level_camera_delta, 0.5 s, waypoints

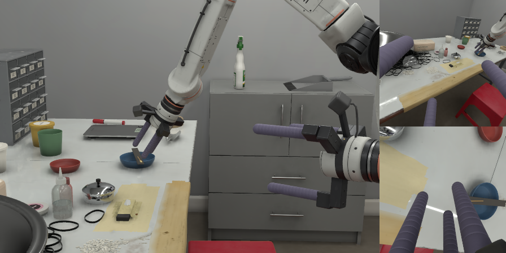R -134 441 1527, -51 84 19, -81 -54 24, 44. L 147 246 861, -77 7 64, 58 -34 74, 116. Camera 544, 0 24 97, 100 0 0

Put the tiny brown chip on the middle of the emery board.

R503521368464553517500 L500500499
